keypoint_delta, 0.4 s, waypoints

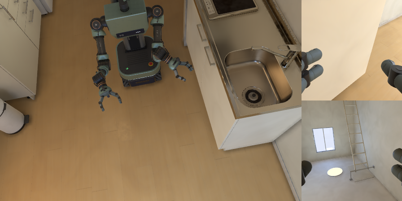R -405 1366 654, 45 1 -89, 89 1 45, 105, tips 0 -62 146, 12 61 146, -12 61 147. L 103 1371 861, 76 42 -49, -54 0 -84, 76, tips 0 48 145, 12 -46 146, -12 -46 146. Camera 2041, -10 89 44, 99 11 0

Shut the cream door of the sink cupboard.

done
